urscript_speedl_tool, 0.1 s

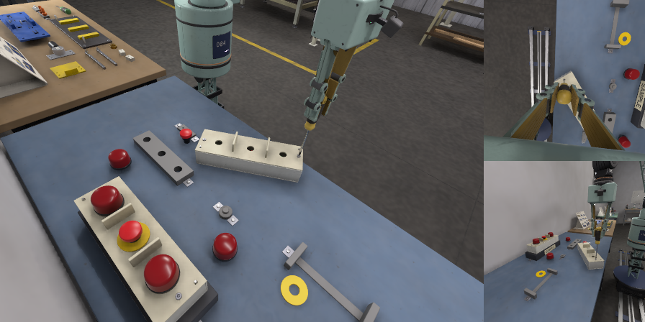R 212 328 493, 0 100 0, -76 0 -65, 30. Base. Camera 569, 6 74 68, 100 -8 0

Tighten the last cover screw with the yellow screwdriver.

speedl(in_tool([-0.004, -0.004, 0.004, 0.01, -0.03, -1.49]), a=5)
rq_move(225)
set_base([0.000, 0.000, 0.00])
